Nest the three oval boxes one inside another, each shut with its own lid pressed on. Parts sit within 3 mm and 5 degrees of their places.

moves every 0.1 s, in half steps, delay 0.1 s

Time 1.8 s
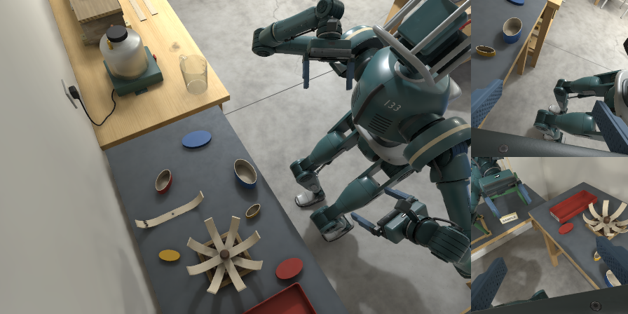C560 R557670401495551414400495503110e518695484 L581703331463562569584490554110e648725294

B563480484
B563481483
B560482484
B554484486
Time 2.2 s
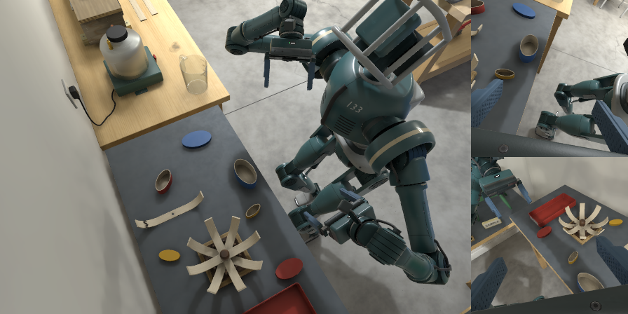C560 R529670403491551415400496507110e494695487 L549703331467562571586490550110e614725291

B547486488
B537489490
B525492493
B512496497
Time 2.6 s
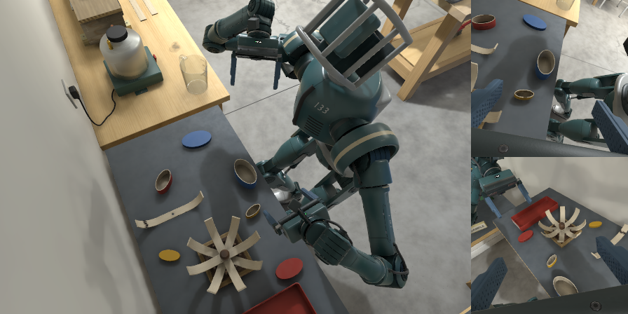C560 R509670405489551415401496511110e479695490 L527703333469562572588489547110e593725291

hold
hold
hold
hold
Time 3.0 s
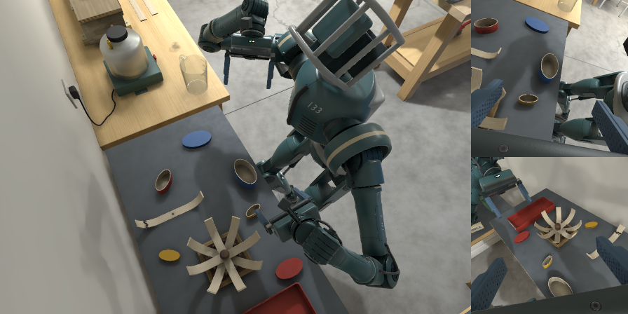C560 R508670405488551415401495511110e478695490 L526703333469562572588490547110e593725291

hold
hold
R490508496502500499460
R472520490504502498460
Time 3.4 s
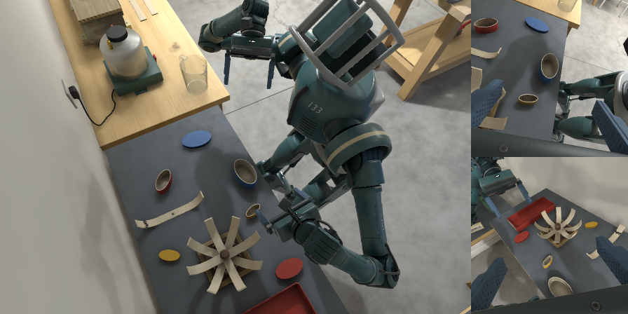C560 R507670405488552415401495511110e478696490 L526703333469562572588490547110e593725291

R449536480506504498460
R432548472507504497460
R420558468509504496460
R415566468512506497460
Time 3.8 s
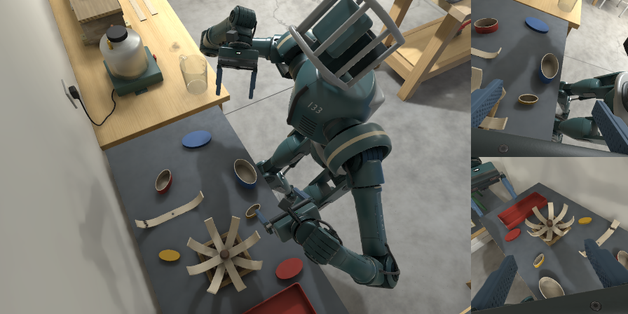C560 R494680400488556418401497513074e478704491 L526703333469562572588490547110e593725291

R418572469512506497460
R421576470510506498460
R423580471509506496460
R426584472511506495464
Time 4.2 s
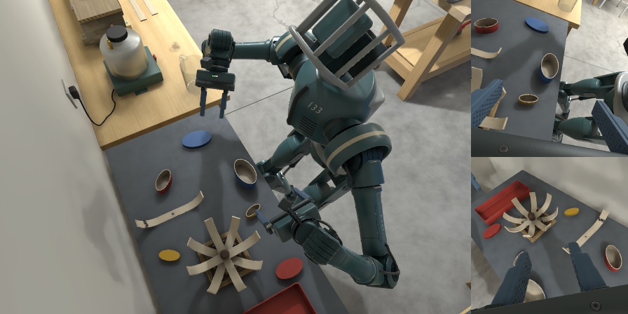C560 R477696393486563424401498517038e480712490 L526703333469562572588490547110e593725291

R429586475512506497500
R433588478512506497500
R436592481512506497500
R440596481513508495500
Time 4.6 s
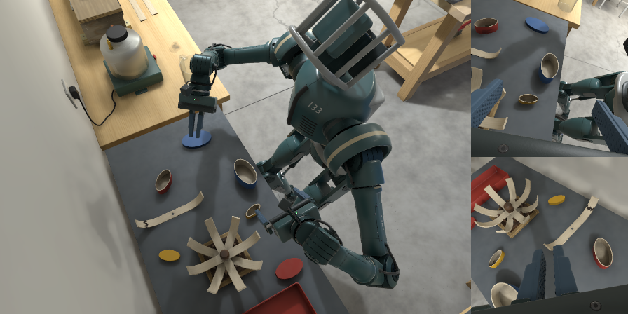C560 R463715388485570430402499520011e481719488 L526703333469562572588490547110e593725291

R443598482513508495500
R448600483512506497500
R452602487510506498500
R459604489510506498500
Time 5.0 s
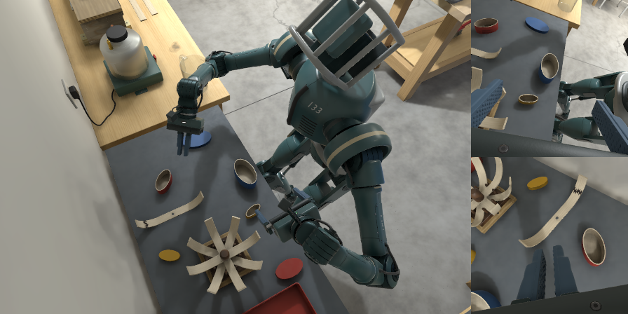C560 R452736385484576437403500524011e483724485 L526703333469562572588490547110e593725291

R463602494511506495500
R470594495509506496500
R477570496508504499500
R486546497506502500500
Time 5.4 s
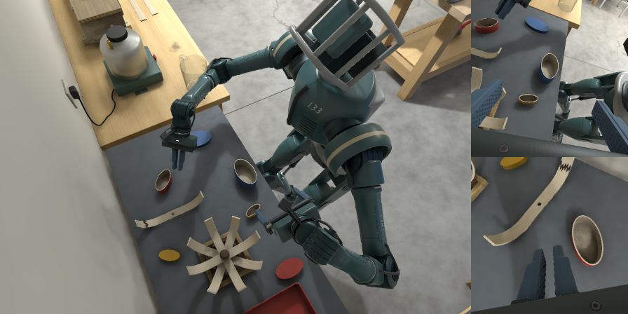C560 R446755384484581443404500528011e484729482 L525703333469562572588490547110e593725291

R493522499
R498508501
hold
hold
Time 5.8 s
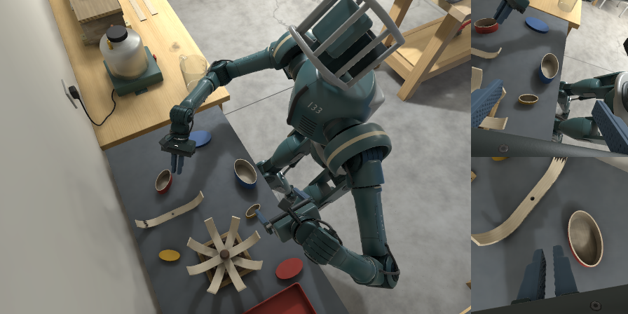C560 R445758384484582445404500528011e485730481 L526703333469562572588490547110e593725291

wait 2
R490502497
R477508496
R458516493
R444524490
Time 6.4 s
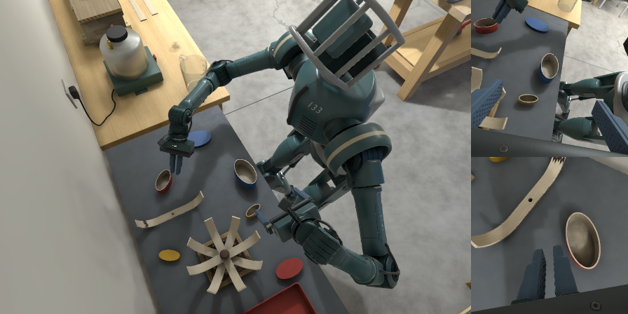C560 R442759383484582445404500528011e484729479 L526703333469562572588490547110e593725291

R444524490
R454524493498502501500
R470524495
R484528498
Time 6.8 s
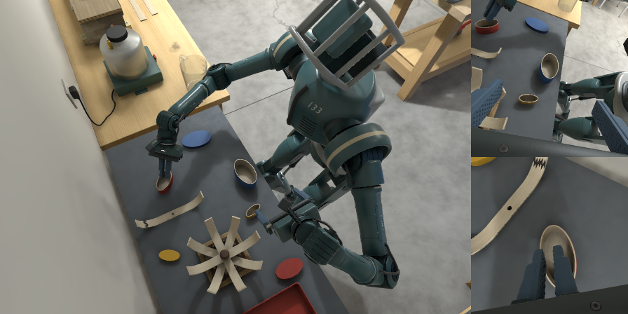C560 R432764381483581444404500529011e483729473 L526703333469562572588490547110e593725291

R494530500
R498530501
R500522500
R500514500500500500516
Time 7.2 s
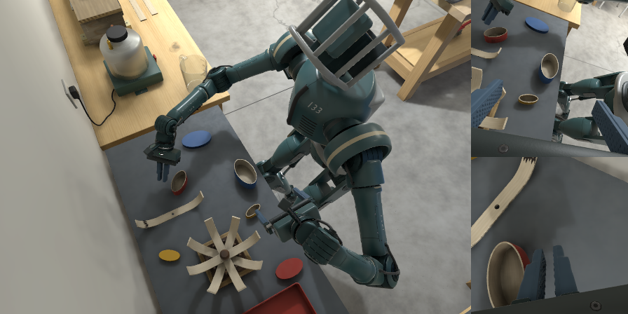C560 R430770381483581444404500529011e484731472 L526703333469562572588490547110e593725291

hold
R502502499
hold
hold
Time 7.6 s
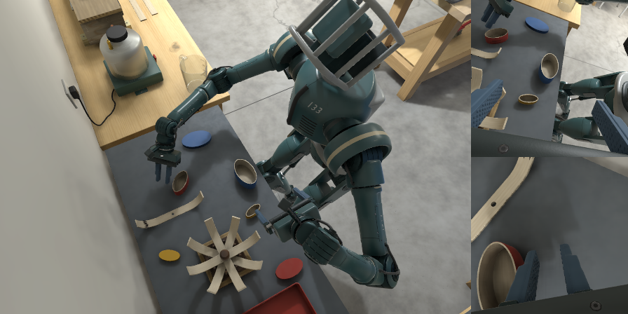C560 R431771381483581444404500529027e484731472 L526703333469562572588490547110e593725291

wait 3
R500486500
R501472502500500500484
R503462507
R507462517
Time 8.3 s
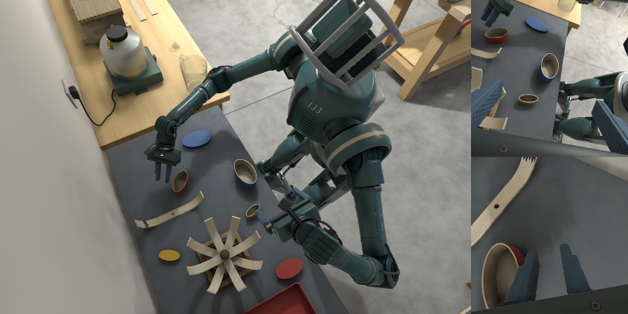C560 R431768381483581444404500529021e484730473 L526703333469562572588490547110e593725291

R514464535500502500500
R520470550500504500500e506506552
R520480548
R514486535
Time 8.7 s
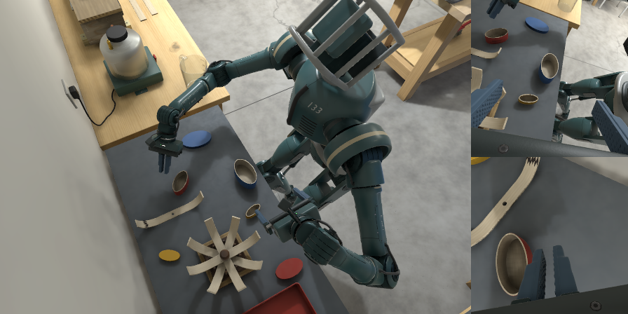C560 R434760390482581445405500531011e485730483 L526703333469562572588490546110e593725291

R508494519
hold
R502500499
hold
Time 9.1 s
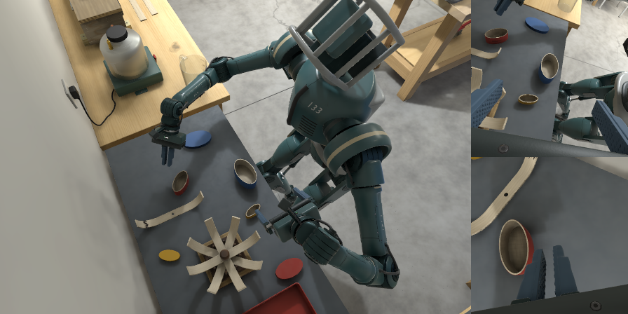C560 R435759393482581445405500531011e485730485 L526703333469562572588490547110e593725291

R501500497
R507504491
R516506481
R531512464
R541518453
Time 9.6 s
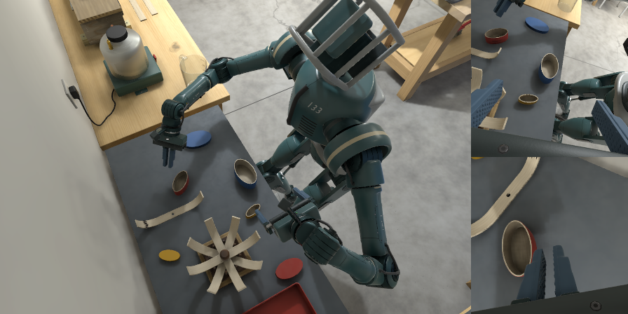C560 R437760390482581445405500530011e485731483 L526703333469562572588490547110e593725291

R543520452
R535520460
R522522474
R513526484
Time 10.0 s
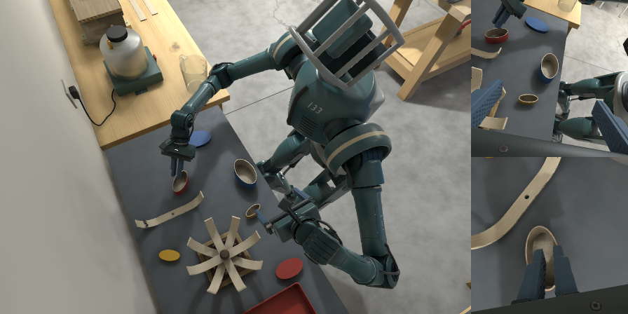C560 R446764381482581444405500530011e486734478 L526703333469562572588490547110e593725291

R505530496
R502530499
R498524501
R498514501500502500516
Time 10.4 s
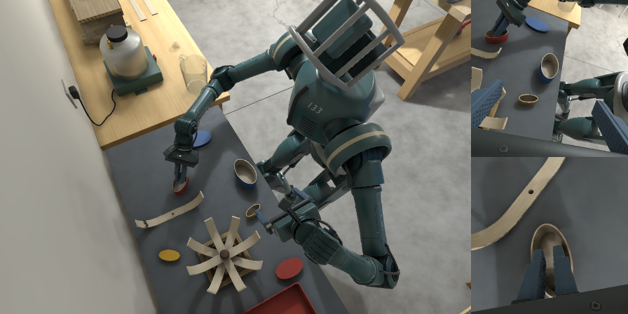C560 R447770380482581444405500530011e487736478 L526703333469562572588490547110e593725291

R500506500
hold
hold
hold
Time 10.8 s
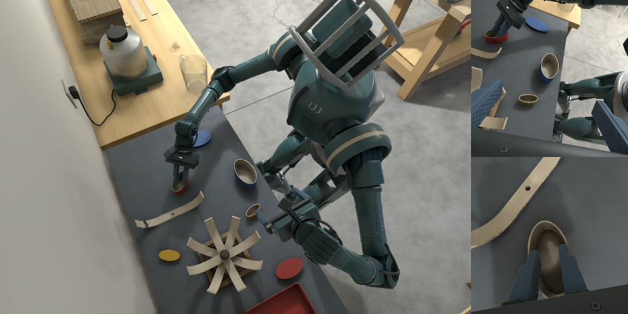C560 R447771380482581445405500531024e488736478 L526703333469562572588490547110e593725291

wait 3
R500486500
R502472499
R504462500500498500500
R507460501500494500500
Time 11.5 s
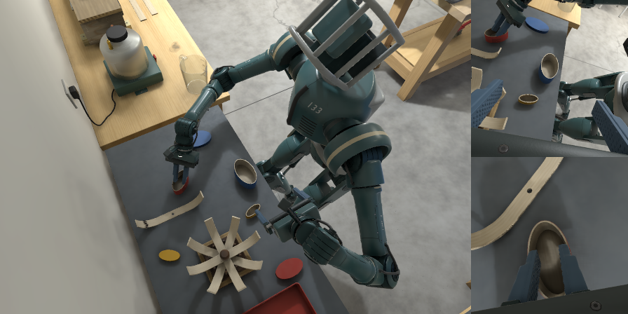C560 R447768379482581445405500531024e487735478 L526703333469562572588490547110e593725291

R516454502500488500500
R525450503500482500500
R531448502500478500500
R531452502500478500500
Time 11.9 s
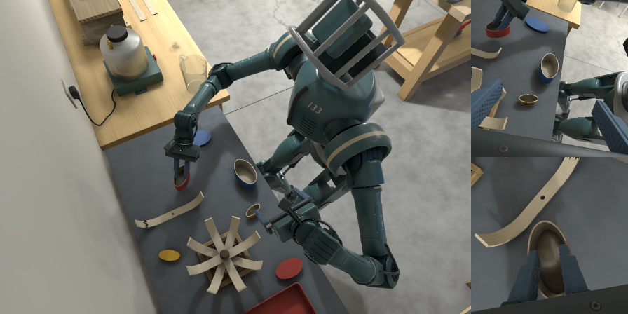C560 R451758380487581443402500522024e485731480 L526703333469562572588490546110e593725291

R529460501500482500500
R525470503500486500500
R523480504500488500500
R523488504500488500500
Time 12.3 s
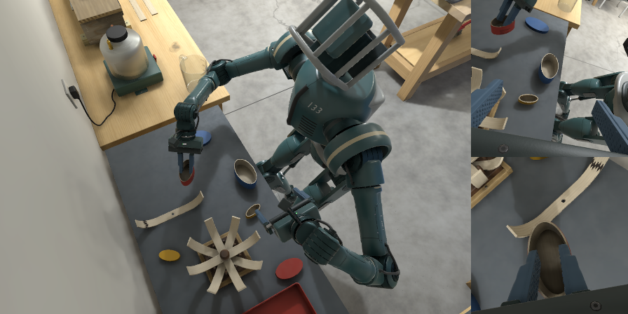C560 R456750381494581442400500510024e483728480 L526703333469562572588490547110e593725291

R528494504500484500500
R534496503500478500500
R543500504500474500500
R549502504500472500500
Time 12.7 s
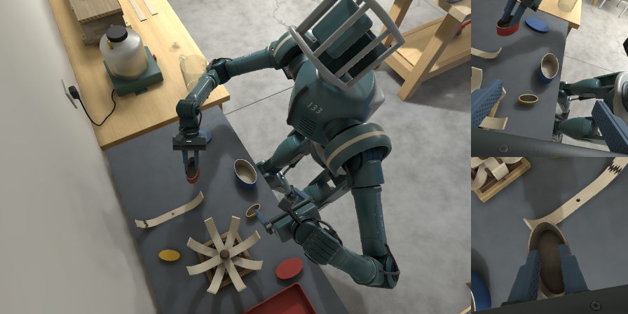C560 R463749381502581442400500497024e484728482 L526703333469562572588490547110e593725291

R548506506502470499500
R546508507500468500500
R548512506500466500500
R551514507500466500500
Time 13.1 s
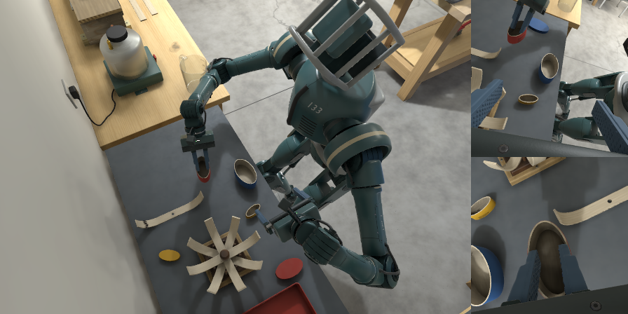C560 R473750383514581444403500475024e484729483 L526703333469562572588490547110e593725291

R552514507500466500500
R548514506500468500500
R536510505500476500500
R523506504502484499500
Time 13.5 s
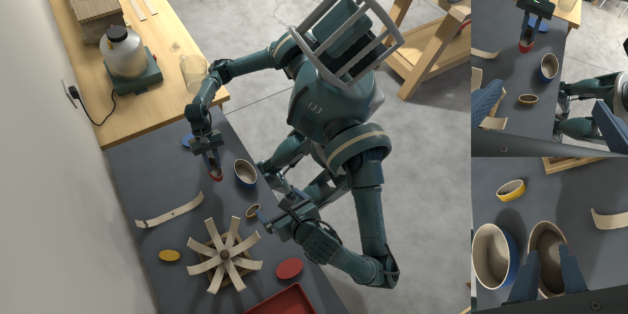C560 R483753384527581448412500453024e485731482 L526703333469562572588490547110e593725291

R512504502
hold
hold
hold
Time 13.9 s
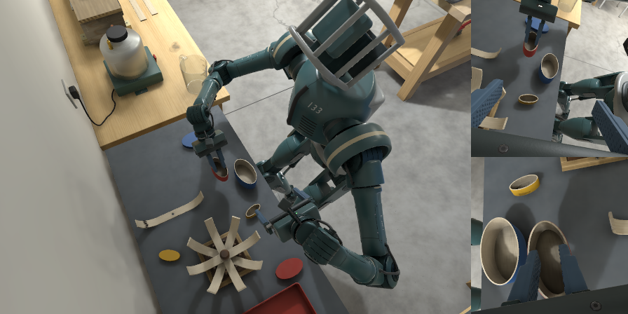C560 R485754384530582450414500449024e485731482 L526703333469562572588490547110e593725291

R512500504
R528502506
R552504507
R571506510
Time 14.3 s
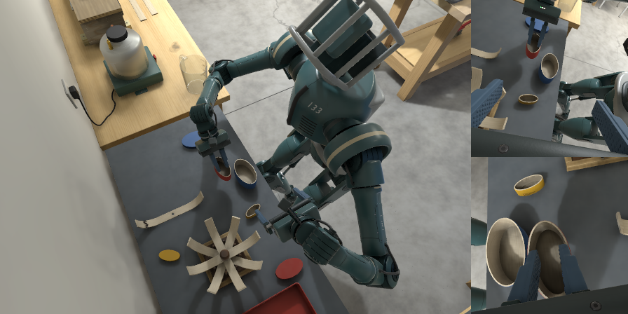C560 R491754385530582450414500449024e486732484 L526703333469562572588490547110e593725291

R578506511500498500500e516522513
R576508512
R559510508
R539516506
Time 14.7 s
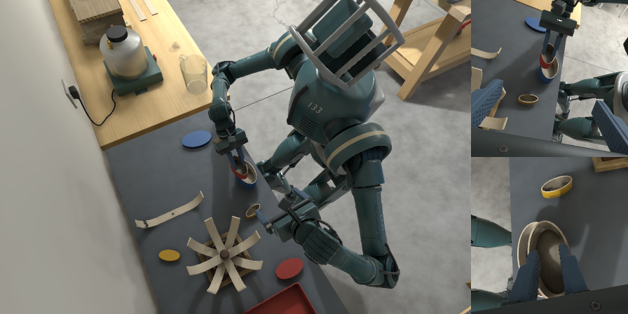C560 R506755388530581450414500448024e489736486 L526703333469562572588490547110e593725291

R519526503
R507536501
R502540499
R500540500
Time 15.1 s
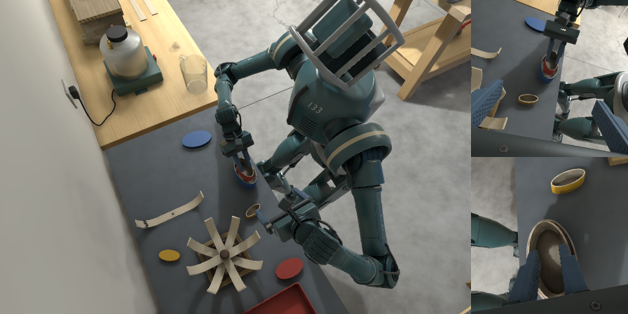C560 R509762388530581450415500448024e491739487 L526703333469562572588490547110e593725291

R498536501
R498534501
R500524500
R500516500
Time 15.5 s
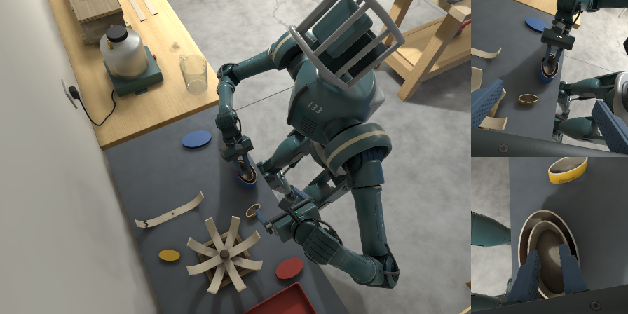C560 R509769388530581450415500448024e493742489 L526703333469562572588490547110e593725291

R500508500
hold
hold
R500500500500500500490
R500500500500500500490
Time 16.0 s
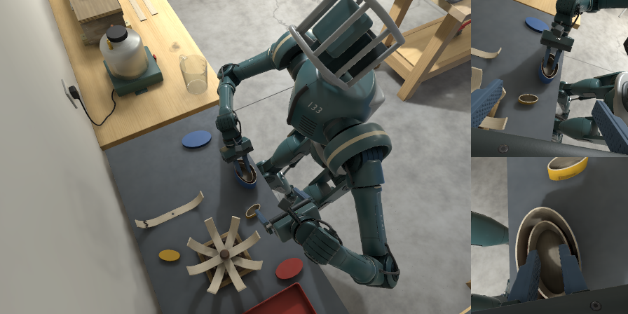C560 R509770388530581450415500448020e494742489 L526703333469562572588490547110e593725291

R500500500500500500490
R500500500500500500497
hold
hold
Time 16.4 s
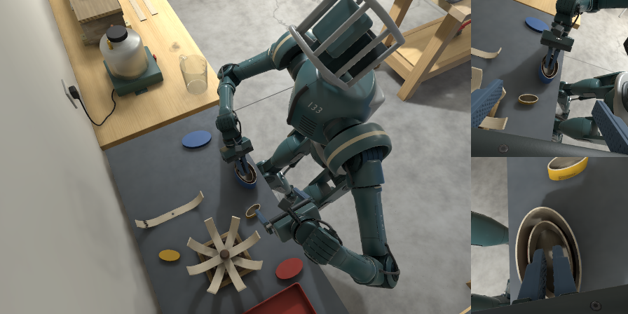C560 R509770388530581450415500448011e494742489 L526703333469562572588490547110e593725291

hold
hold
R500500500500500500516
hold
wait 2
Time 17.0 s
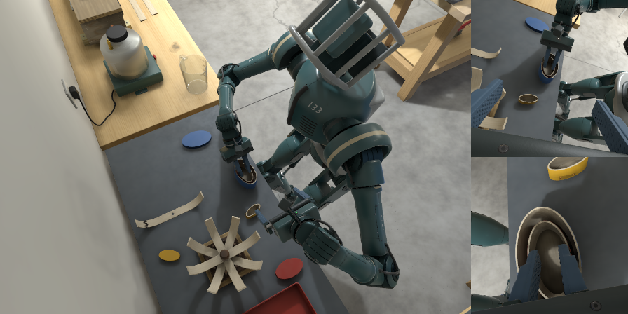C560 R509770388530581450415500448024e494742489 L526703333469562572588490547110e593725291

hold
R500498500
R500496500
hold
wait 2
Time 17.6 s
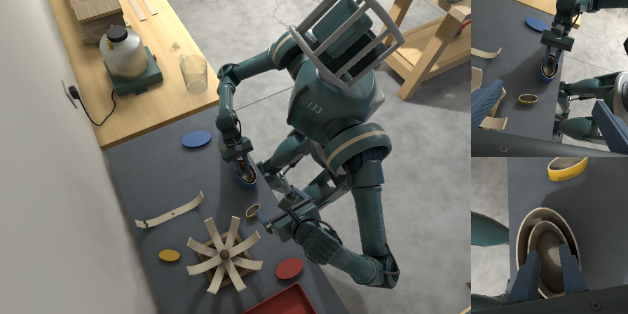C560 R509769388530581450415500448024e494742489 L526703333469562572588490547110e593725291

R502500499
R504500498500502500500
R504502498
R502504499
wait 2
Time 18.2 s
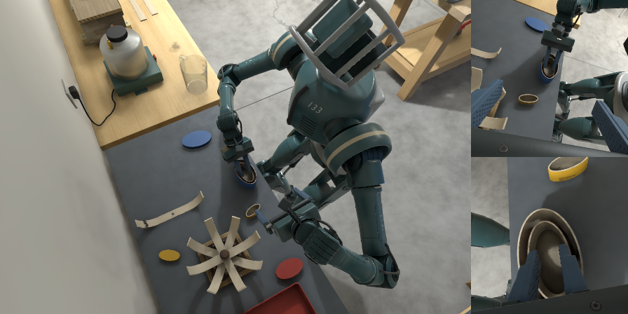C560 R509770388530581450414500449024e494742489 L526703333469562572588490547110e593725291

R500500500500500500490
R500500500500500500490
R500500500500500500490
R500500500500500500496
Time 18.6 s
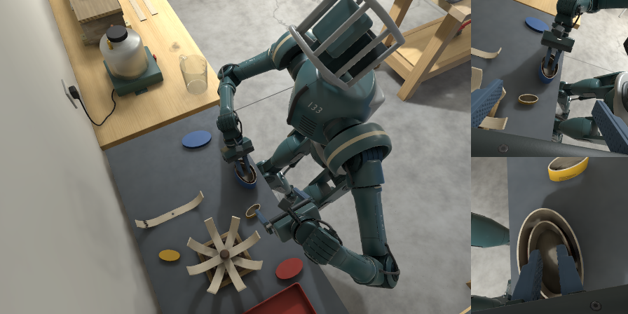C560 R509770388530581450414500449014e494742489 L526703333469562572588490547110e593725291

hold
hold
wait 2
R500486500
R500468500
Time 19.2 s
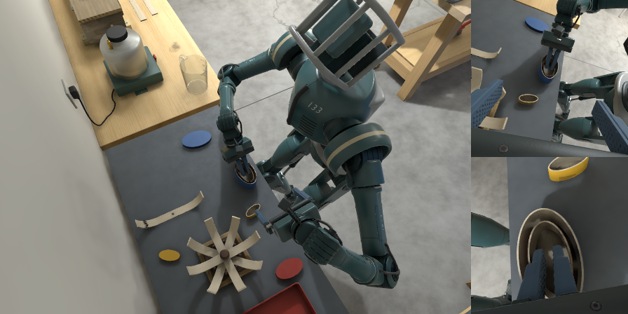C560 R509768388530581450414500449011e494742489 L526703333469562572588490547110e593725291

R501452497
R502448495500502500489
R503460492500506500500
R503478490500510500500
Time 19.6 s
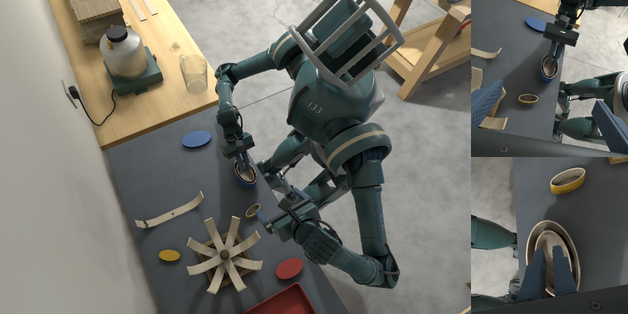C560 R509759387529581449413500450001e491739486 L526703333469562572588490547110e593725291

R502490488500518500500
R501494487500528500500
R502498484500534500500
R501498480500536500500
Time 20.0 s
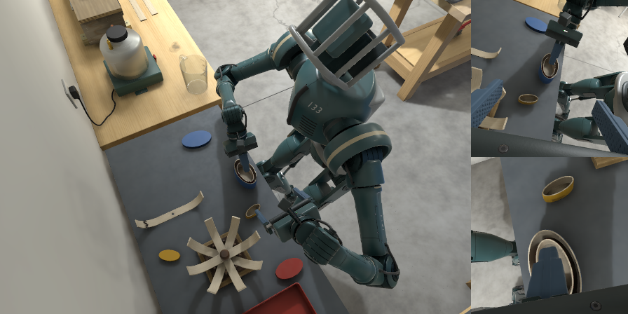C560 R510758384519581445406500467000e491740484 L526703333469562572588490547110e593725291

R502500478502538499500
R502500478502538499500
R502500478500538500500
R502500480500538500500
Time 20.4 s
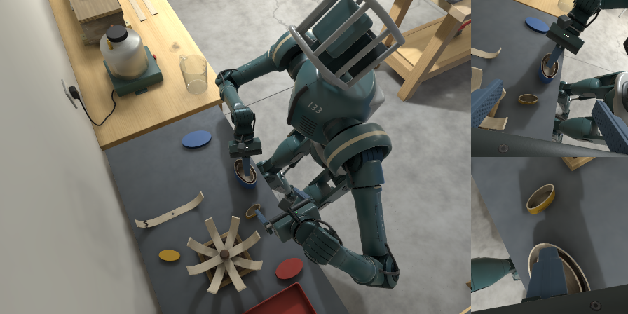C560 R510757379504582443400500493000e492742479 L526703333469562572588490547110e593725291

R504500479500538500500
R503500481500538500500
R501502482502538499500
R500502485502538499500
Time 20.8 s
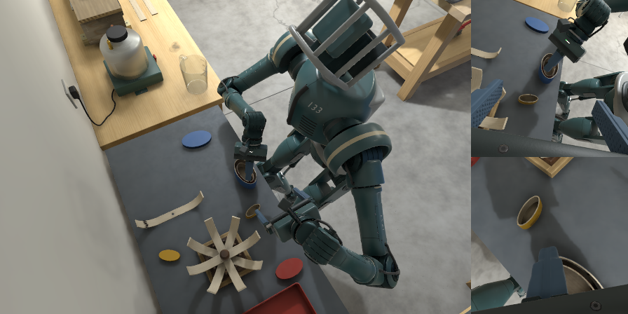C560 R510757375487582444403501524000e494745470 L526703333469562572588490547110e593725291

R501502487502538499500
R501502487500538500500e509504458
R501502487500536500500e498492458
R501504487501536502500e491482456
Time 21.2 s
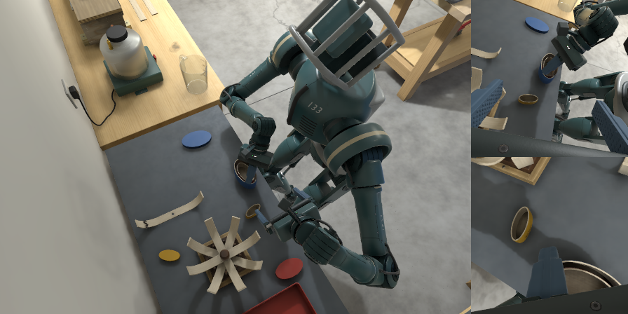C560 R511758372474582449411501546000e496746461 L526703333469562572588490546110e593725291

R504508479502536499500e494478448
R508512473502534499500e499478444
R507514475502534499500e502480447
R507516480500532500500e503482454
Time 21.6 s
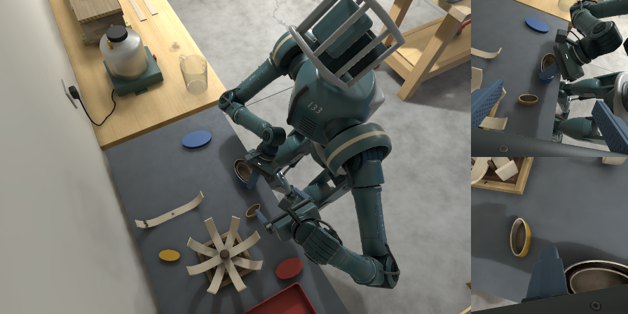C560 R512760368463583458426500567000e495742450 L526703333469562572588490547110e593725291

R503512486500524500500e502484467
R501508493500516500500e500488478
R501504497e498492490
hold
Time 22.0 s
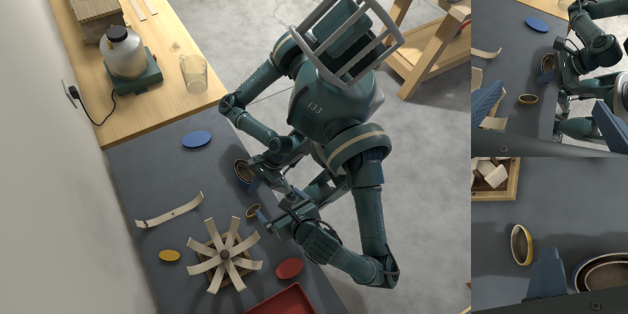C560 R512762366457583464435500576000e495739445 L526703333469562572588490546110e593725291

R500500500500500500500
hold
R501500497
R501502487e495486489
R501506471e491472478
R504510451e492458460
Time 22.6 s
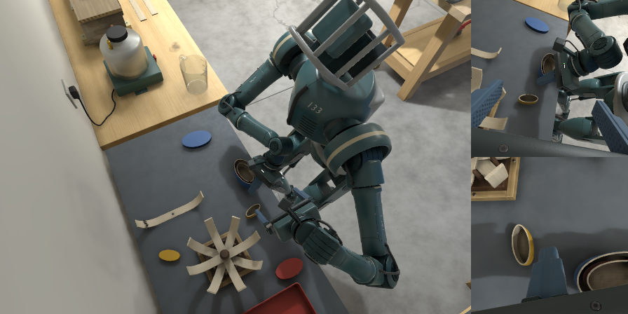C560 R513763363457583464435500576000e494736443 L526703333469562572588490547110e593725291

R507516437e497452450
R506520446e499456455
R504522462e497464471
R503526481e496474484
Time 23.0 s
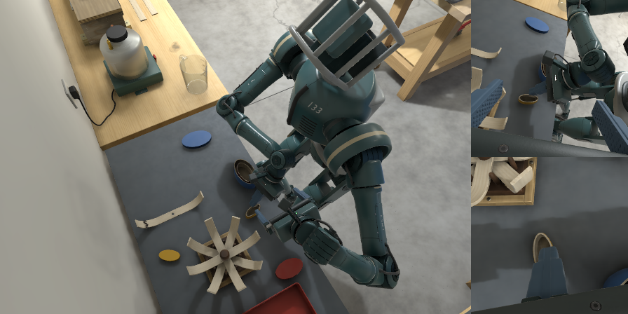C560 R513766353457583464435499576000e494728434 L526703333469562572588490547110e593725291

R501528493e498492496
R500524500e501504502
R498518501500500500510
R500510500500500500509
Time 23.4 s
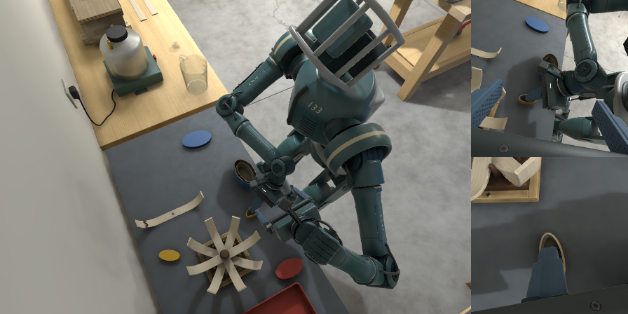C560 R514771351457583464435500576000e494727433 L526703333469562572588490547110e593725291

hold
hold
R500500500
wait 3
R501484502
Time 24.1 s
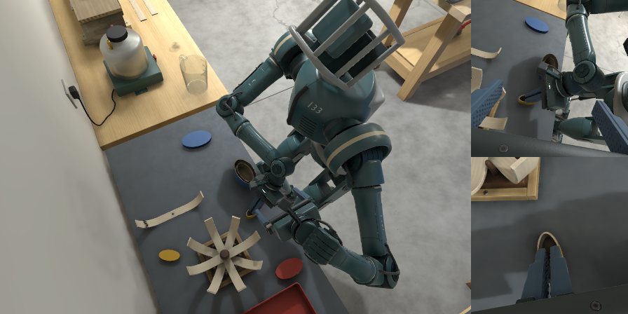C560 R514772351457583464435500576005e494727434 L526703333469562572588490547110e593725291

R499470503
R498466505500496500500
R497472510500492500500
R499476513500484500500
